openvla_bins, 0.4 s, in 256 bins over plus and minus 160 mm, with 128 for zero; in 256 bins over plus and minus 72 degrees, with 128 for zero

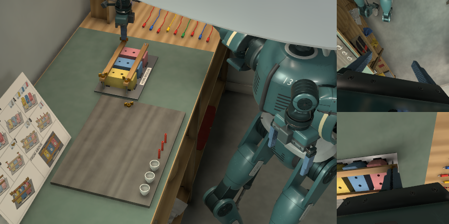R -188 -322 2220, -3 75 67, 15 -65 74, 4. L 315 116 1379, -4 75 66, 57 56 -60, 110. Base. Camera 1336, 4 -75 -66

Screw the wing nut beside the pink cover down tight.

128 128 128 128 128 128 34 128 128 128 128 128 128 255 128 128 128
